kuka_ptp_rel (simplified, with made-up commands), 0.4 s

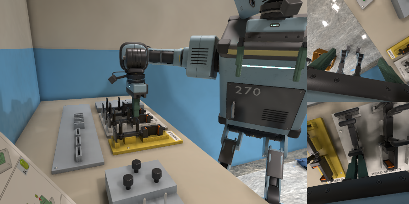R joints -50 93 82 125 91 -91 78, 383 -415 59, 0 0 -100, -63 -77 1, 5. L joints 147 12 -86 94 116 -97 84, 433 -4 249, 0 0 -100, 0 -100 0, 110. Torso joints 342. Base. Camera 969 -14 300, -84 -47 -27, -49 87 2

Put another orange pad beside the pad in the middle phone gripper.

R: PTP_REL {A1 3.88, A2 -12.25, A3 1.31, A4 5.00, A5 1.41, A6 -5.37, A7 -6.99}
R: GRIP(26.0)
L: PTP_REL {A1 -0.04, A2 -0.03, A3 -0.03, A4 -0.07, A5 -0.02, A6 0.01, A7 -0.05}
